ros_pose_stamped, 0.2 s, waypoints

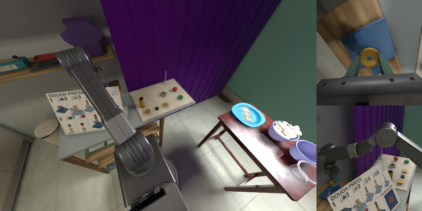R 765 118 119, 0 0 -100, -94 35 0, 43. Base. Camera -99 -32 715, 56 -27 -79, -44 -90 0
pose: {position: {x: 0.7647, y: 0.1179, z: 0.1194}, orientation: {x: -0.570, y: 0.822, z: -0.002, w: 0.000}}
gripper: {position: 0.0433}
base: {forward: 0.0000, left: 0.0000, turn_left: 0.000}

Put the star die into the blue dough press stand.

pose: {position: {x: 0.7647, y: 0.1179, z: 0.1197}, orientation: {x: -0.570, y: 0.822, z: -0.001, w: 0.000}}
gripper: {position: 0.0623}
base: {forward: -0.0001, left: -0.0001, turn_left: 0.000}
